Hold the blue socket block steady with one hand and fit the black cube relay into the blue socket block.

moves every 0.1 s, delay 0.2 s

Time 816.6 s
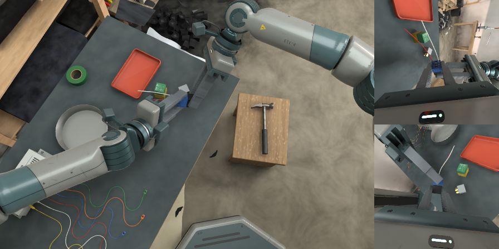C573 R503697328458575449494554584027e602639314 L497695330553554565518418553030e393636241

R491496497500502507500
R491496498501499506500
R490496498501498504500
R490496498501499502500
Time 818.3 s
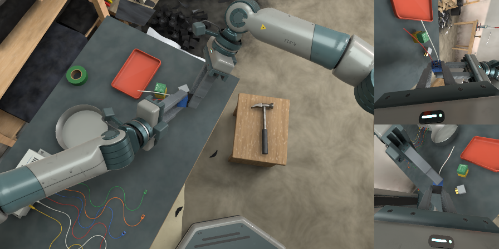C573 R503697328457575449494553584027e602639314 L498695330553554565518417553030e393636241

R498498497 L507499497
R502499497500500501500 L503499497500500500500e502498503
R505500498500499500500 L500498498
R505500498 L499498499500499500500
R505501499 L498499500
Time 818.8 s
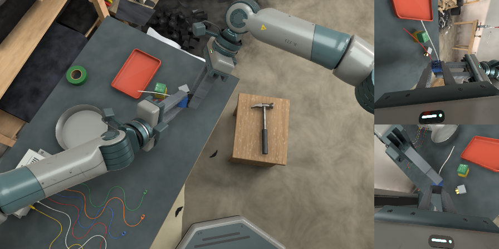C573 R503697327457575450494553584027e603639314 L498694330554554565519417553030e393636241

hold
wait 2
R503499499 L499498500
R501499499500500500528 L501499500500500500500
hold
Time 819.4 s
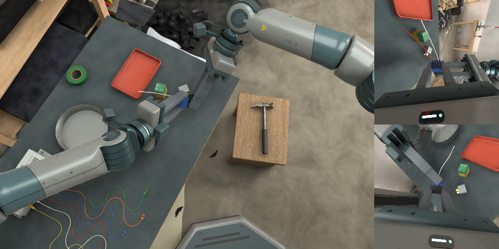C573 R503697327457575449494554584027e603639314 L498694330554554565518418553030e393636241

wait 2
R502499499
R508499500
R517497501
R532495500 L501499498498500500500
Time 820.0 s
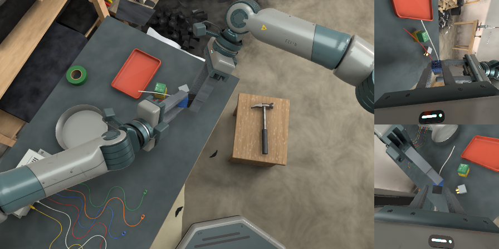C573 R504697327457575449494554584055e603639314 L498695330554554565518418554030e393635242

R546492499 L501500498495499499500
R555490497 L502502497489497498500
R555488495 L502503496484496497500
R545489494 L502504495480495496500e513462515
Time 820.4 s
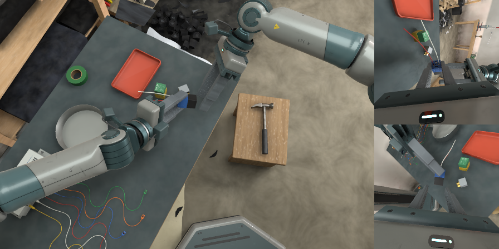C573 R512696328457575450494553584055e612638313 L498695330554555564518419555030e393634242

R532492496 L501504494478495496500e516458516
R518496497500499500500 L500505494478495496500
L500505494478495496500e515476514
R502499499 L500506494478495495500e512490513
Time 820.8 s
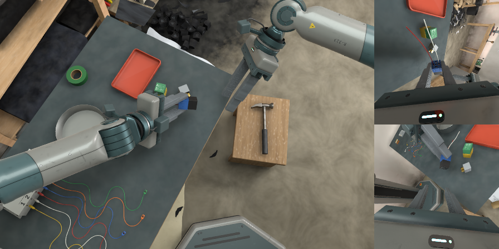C573 R529692326457575450494553584055e627636311 L498696328553566553511432573030e397624246

L501506494477495495500e509500512
L502507493477495495500
L502508493477495495500
L502509493478495495500
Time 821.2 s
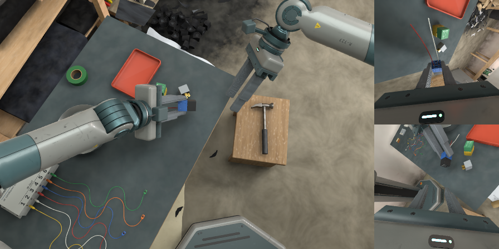C573 R530692326457575449493553584055e629636311 L498699327554575537503454589030e401617250

L503509494478495495500
L502510494478495495500
L502513494479495495500
L501520495485496497500
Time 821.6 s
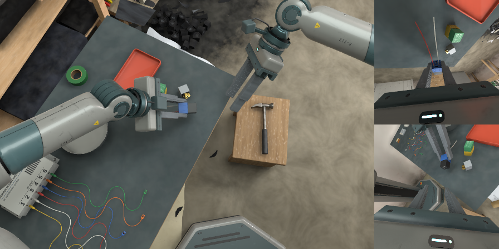C573 R530692326457575449493553584055e629636311 L498702325557580519496479598030e403622254

L501527496
L500527496
L500522497
L500513499
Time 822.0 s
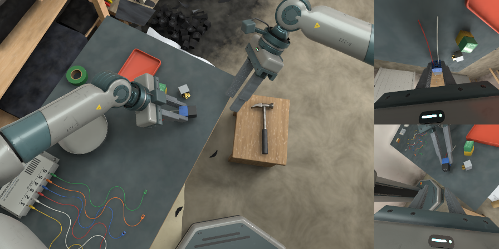C573 R530692326457575449493553584055e629636311 L499709324560580506491500600030e406628258

L500507499e504504505
R501499499
L501500499
hold
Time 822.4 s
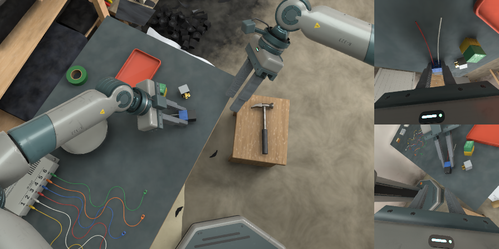C573 R530692326457575449493553584055e629636311 L498715323559580506490500600030e406631259

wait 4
L500499499
hold
hold
L500499499500500500521
hold
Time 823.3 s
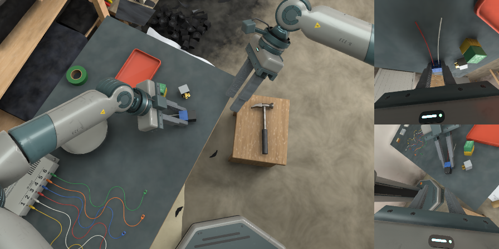C573 R531692326457575449493553584055e629636311 L499716323559580506490500600030e406631259

hold
hold
L499495499
L497489499
L493476498
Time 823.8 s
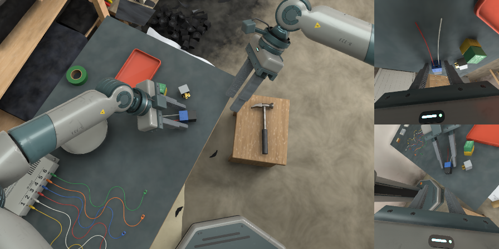C573 R530692326457575449493553584055e629636311 L498716323559580506490500600051e406631259

L489462497
L485451497
L483445497e492478486
L485451497e494480488
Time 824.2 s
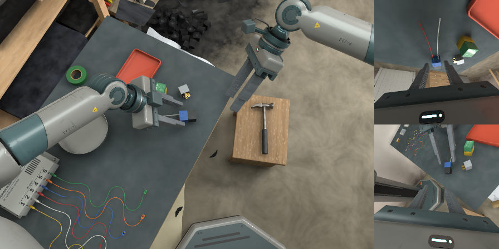C573 R530692326457575449493553584055e629636311 L495707323559580506490500600051e404628256

L489462498e497484492
L493476498e499491496
Le500496499
hold
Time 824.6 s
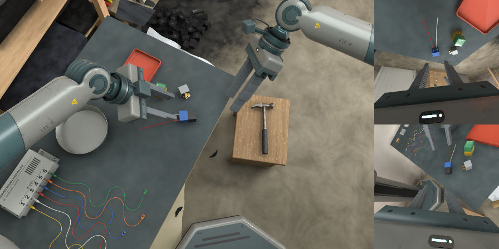C573 R531692326457575449493553584055e629636311 L490691322559580506490500600051e401619250

hold
hold
hold
hold
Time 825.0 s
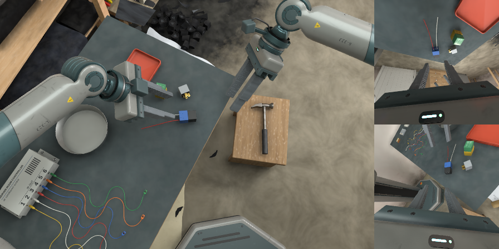C573 R530692326457575449493553584055e629636311 L490690322559580506490500600051e401619250

hold
hold
hold
hold
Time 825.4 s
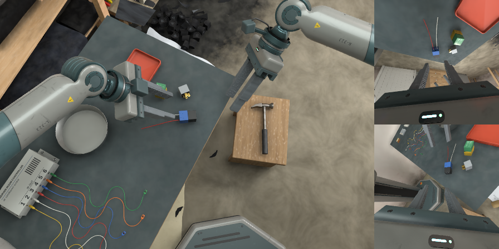C573 R530692326457575449493553584055e629636311 L490690322559580506490500600051e401619250

hold
